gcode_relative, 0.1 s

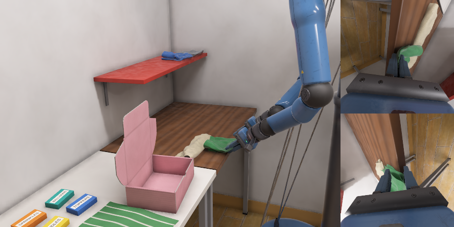R 345 -56 19, 79 7 -61, -62 -1 -79, 36. L 345 100 23, 79 -9 -61, 62 1 79, 8. Base. Camera -29 1424 642, 43 -85 -31, -90 -44 -5

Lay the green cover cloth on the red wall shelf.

T1 G91 G1 X-1.8 Y0.2 Z0.4 A0.0 B0.0 C0.0 S31.1
T2 G91 G1 X0.0 Y0.0 Z0.0 A0.0 B0.0 C0.0 S4.5
